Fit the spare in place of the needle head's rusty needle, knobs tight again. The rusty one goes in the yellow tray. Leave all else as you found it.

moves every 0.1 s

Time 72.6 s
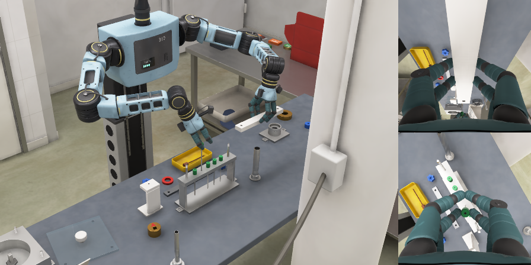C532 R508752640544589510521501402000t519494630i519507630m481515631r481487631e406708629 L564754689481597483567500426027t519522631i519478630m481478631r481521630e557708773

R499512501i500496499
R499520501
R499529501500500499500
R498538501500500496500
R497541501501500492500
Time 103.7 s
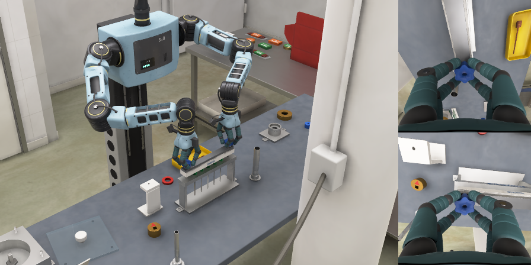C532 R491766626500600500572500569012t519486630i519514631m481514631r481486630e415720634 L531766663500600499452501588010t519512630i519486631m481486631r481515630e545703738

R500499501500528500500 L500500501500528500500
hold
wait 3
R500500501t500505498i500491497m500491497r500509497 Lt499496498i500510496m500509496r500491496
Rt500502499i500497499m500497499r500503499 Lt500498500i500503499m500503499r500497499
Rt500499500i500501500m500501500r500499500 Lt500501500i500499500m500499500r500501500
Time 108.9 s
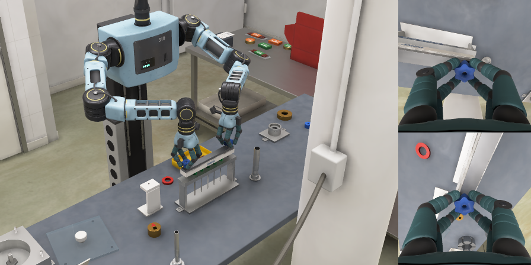C532 R491766626500600500589500454012t519485630i519514631m481514630r481484631e414707629 L531766663500600501562500578015t518515631i519484631m481486631r481513631e541717738

R499499501500524500500 L499499501499524500500
R499499502500542500500 L499499501500543500500i500511496r500489496
R499499502500558500500 L499499501500559500500t500492497i500512495m500509496r500488495
R500499502500569500500m500491497r500508497 L499499501500570500500i500513495m500510496r500487495
R500499502500573500500t499505498i500491496m500490496r500509496 L499499501500574500500t500491497i500515494m500511496r500486494
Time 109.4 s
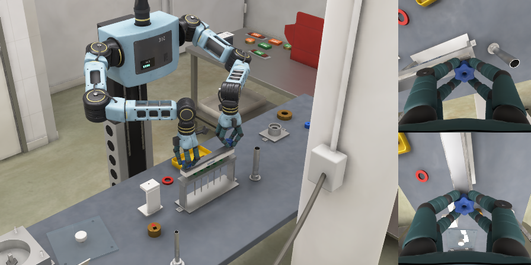C532 R491766626500600500544500410012t519485630i519513631m481514631r481485631e414708630 L531766662500600500597500526014t519515631i519485631m481487630r481513631e542714738

R500499502500574500500t499506498i500490496m500488496r500511496 L499499502500575500500
R500499502499574500500i500489496m500487495 L500499502500575500500i500514495
R500499502499574500500t500506498 L500499502499575500500
R500499502500574500500 L500499502499576500500
R500499502500574500500 L500499502499576500500
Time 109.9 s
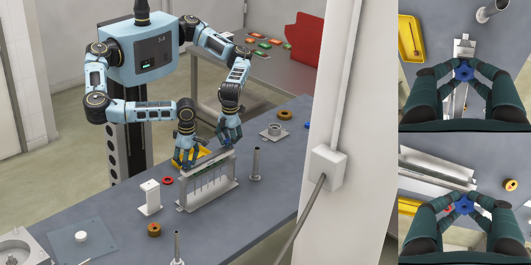C532 R491766626500600500441500419011t519486630i519513631m481514631r481485630e414710630 L531766662500600500566500425013t519514631i519484631m481487631r481513631e544711739

R500499502500575500500 L500499502500575500500
R500499502500575500500 L500499501500575500500
R500499502500574500500 L501499501500575500500
R501499502500574501500 L501499501499576500500
R501499502500574501500 L501499501499576500500
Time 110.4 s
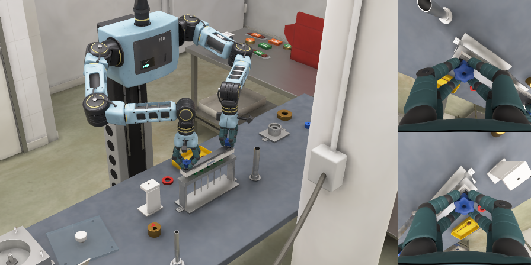C532 R491766626500600500401500516011t519486630i519513631m481514631r481485630e414713631 L531766663500600500462500408013t519513631i519484631m481487631r481512631e544708738

R501499501500574501500 L501499501499575500500
R501499501500574500500 L501499501500575500500
R501499501499574500500 L501499501500575500500
R501499501499575500500 L501499500500575500500t499493497i501515494m501512495r501487495
R501499501500575500500 L501499500499575500500
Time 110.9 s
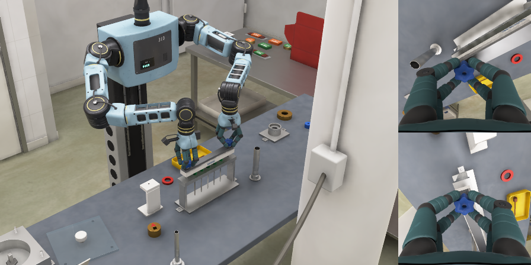C532 R491766627500600500469500595011t519486630i519513631m481514631r481485630e414716632 L531766663500600500400500493013t519514631i519484631m481487631r481513631e545705738

R500499501500574500500 L500499500500576500500
R500499501500574500500 L500499500500576500500
R500499501500572500500 L500499500500573500500
R500499501500561500500 L499499500500562500500
R500499501500546500500t500505499i500492497m500491497r500508497 L499499500500547500500t499494498i501511496m501508497r501490496
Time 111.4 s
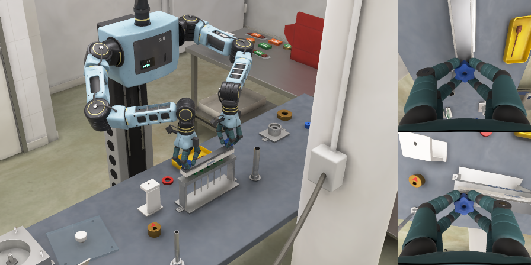C532 R491766627500600500567500574011t519486630i519513631m481514631r481485630e415720634 L531766663500600500446500584013t519514631i519485631m481487630r481513631e545703738

R500499501500528500500t500502499i500497499m500497499r500503499 L499499500500528500500t500498499i500504499m500503499r500496499
Rt500499500i500501500m500501500r500499500 Lt500501500i500499500m500499500r500501500
Rt500497500i500503500m500503500r500497500 Lt500503500i500497500m500497500r500503500
Rt500496500i500505500m500504500r500496500 L499499501500501500500t500505500i500495500m500495500r500505500
Lt500506500i500494500m500493500r500507499
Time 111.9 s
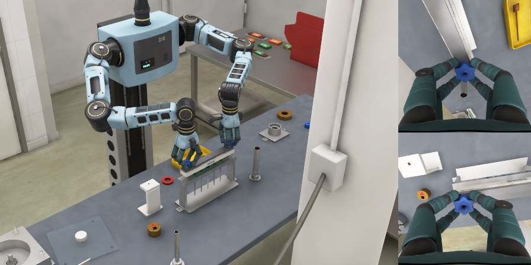C532 R491766627500600500583500555017t519483631i519516631m481516631r481482631e415721634 L531766663500600500468500595019t519518631i519482631m481485631r481517632e545703738

Li500496500m500493500r500507499
Ri500503500m500503500 Lt500502500i500498500m500496500r500504499
Rt499499500i500503500r500499500 Lr500501500
Lt500499500r500499500
Rt499499500
Rm500501500r500499500
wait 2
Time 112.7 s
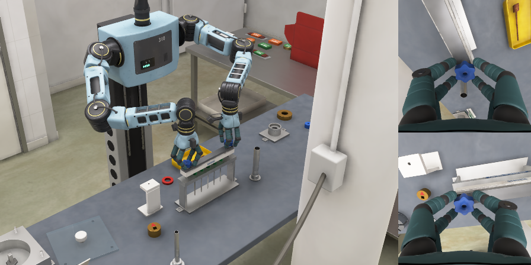C532 R491766627500600500583500556025t518480631i519521631m481521631r481479631e415721634 L531766663500600500468500595026t519521631i519479631m481479631r481521631e545703738

R499499501500489500500 L499500501500489500500
R500499501500476500500 L500500501500476500500
R500499501500456500500 L500500501500456500500
R500500501500441500500 L500499501499440500500
R499499501500430500500 L499499502499430500500
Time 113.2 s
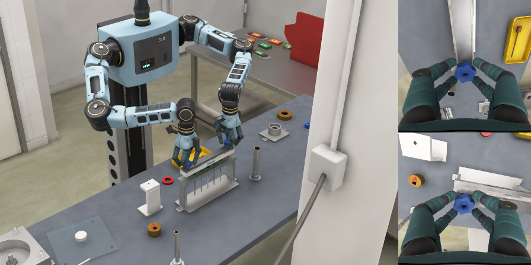C532 R491766627500600500552499585025t518480631i519521631m481521631r481479631e415719633 L531766662500600500432500573026t519521631i519479631m481479631r481521631e545704738

R499499501500427500500 L499499502499426500500
R499499501500425500500 L499499502500425500500
R499499501500425500500 L500500502500425500500e498508500
R499500501500425500500 L500500501500425500500
R500499501500425499500 L500499501499425500500
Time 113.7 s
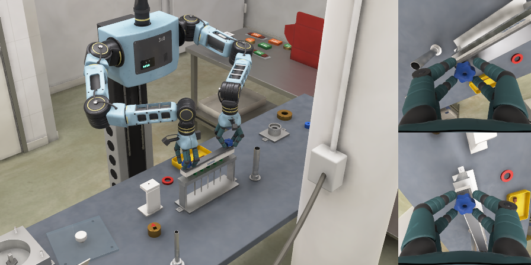C532 R491766626499600501448499586025t518480631i519521631m481521631r481479631e415715632 L531766663500600500404500472026t519521631i519479631m481479631r481521631e545706738

R500499502500425499500 L499499501500425500500
R500499502499425499500 L499499502500425500500
R499499501499425499500 L499500502500424500500
R499499501500425500500 L500500501500424499500
R499499501500425500500 L500500501500424500500
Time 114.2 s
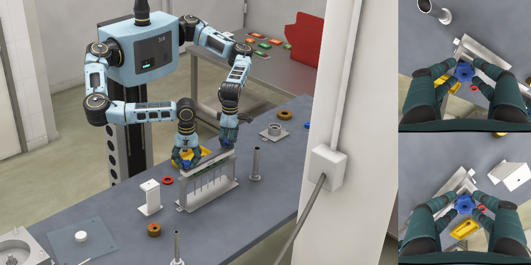C532 R491766626500600500400500492025t518480631i519521631m481521631r481479631e414712631 L531766663500600500483500401026t519521631i519479631m481479631r481521631e544708738

R500499501500425500500 L500499501500425500500
R500499501500425500500 L500499501500425500500
R500500502500425500500 L499499502500425500500
R499499501500425499500 L499500502500425500500
R499499501500425499500 L500499502500425500500e495511499
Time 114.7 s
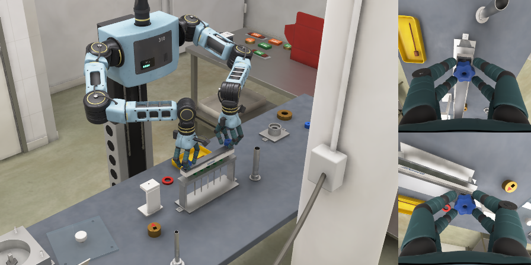C532 R491766626500600500463500407025t518480631i519521631m481521631r481479631e414709630 L531766662500600500581500441026t519521631i519479631m481479631r481521631e544711738

R499499501500425500500 L500500501500425500500
R500499501500425500500 L500500501500424500500
R500499501500426500500 L499500501500425500500
R500500501500428500500t500504500i500495500m500495500r500504500 L499499501500427500500t500495500i500506500m500504500r500495500
R499500501500439500500 L499499502500438500500
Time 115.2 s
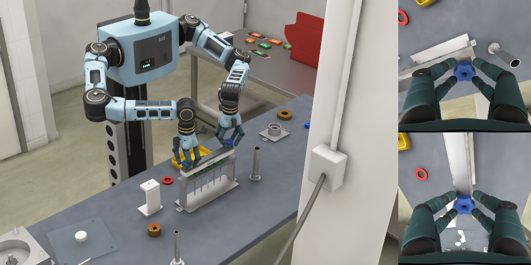C532 R491766626500600500566500425024t518480631i519520631m481520631r481479631e414707630 L531766662500600500589500546025t519520631i519479631m481479631r481521631e542715738

R499499502500453500500r500504500 L500499502500453500500t500495500m500504500
R499499502500472500500t500499500i500495500m500495500r500504500 L500500501500472500500t499500500i500506500m500504500r500495500
Ri500496500m500495500r500504500 L500500501i500501500m500504500r500495500
Ri500498500m500501500r500504500 Lt500501500m500504500r500498500
Rt500501500i500498499m500498499r500501499 Lm500504501r500501500
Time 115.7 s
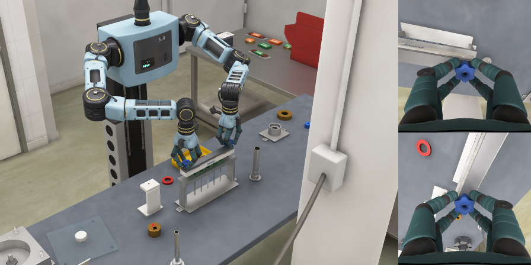C532 R491766626500600500591500459018t518481631i519515631m481515631r481484631e414706629 L531766662500600500562500579017t518518631i519484632m481485631r481516631e541717738

Rt500504499i500493497m500493497r500506497 Li500502499m500499500r500499499
R500500501500502500500t500508498i500488496m500488496r500511496 L500500502500502500500t500496499i500507498m500505498r500493498
R500499501500511500500i500489496 L500500502500511500500t500493498i500512496m500509496r500488496
R500499502500524500500t500505498 L500499502500524500500t500492497i500513495m500511495r500487495
R499499502500543500500t500503499i500493497m500492497r500508497 L499499502500543500500t500495498i500511496m500508497r500491497
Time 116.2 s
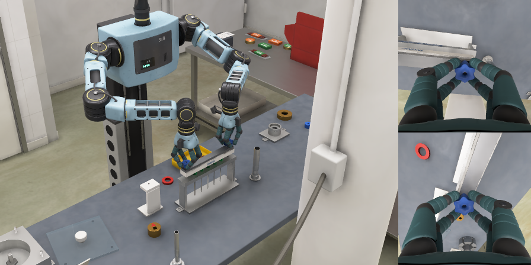C532 R491766626500600500586500449013t518484630i519513631m481514631r481485631e414707629 L531766662500600501570500571014t519515631i519485631m481487630r481514631e541716738

R500499502500559500500 L499499501500559500500r500491497
R500499502500569500500t500504499i500492497m500491497 L500499501499570500500i500512496m500508497r500490497
R500499502500573500500i500491496m500490496r500510496 L500499502499574500500t500494498i500513495m500509496r500489496
R500499502500575500500t500506498i500489496m500488495r500511496 L500499502500575500500i500514494m500511496r500487495
R500499502500575500500 L500499501500576500500t499493498i500515494
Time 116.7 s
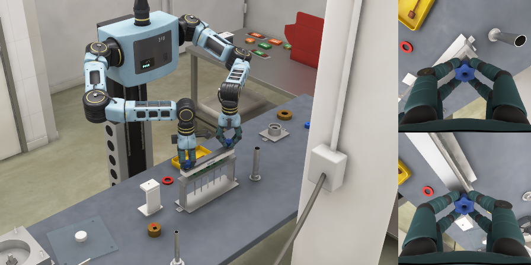C532 R491766626500600500507500400013t518484630i519513630m481514631r481486630e414708630 L531766662500600500598500482013t519515630i519486631m481487630r481514631e543713738

R500499502499575500500 L500499501500576500500i500514494
R500499502500575500500 L500499501500576500500
R500499502500575500500 L500499501499575500500
R500499502500575500500 L500499501500575500500
R501499502500575500500 L500499501500575500500
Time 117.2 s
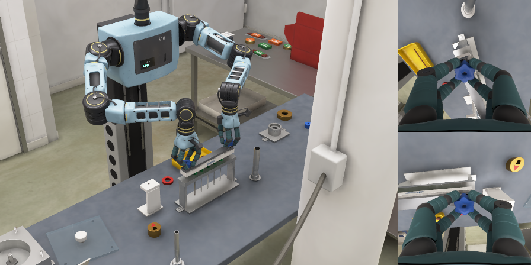C532 R491766626500600500414500449013t519485630i519513631m481514631r481486630e414711631 L531766663500600500528500404013t519515630i519485631m481487631r481513631e544709738

R501499502500575500500 L500499501500575500500
R501499501500575500500 L501499501499575500500
R501499501500575500500 L500499501499576500500
R501499501500575501500 L500499501500576500500
R501499501500575501500 L500499500500576500500
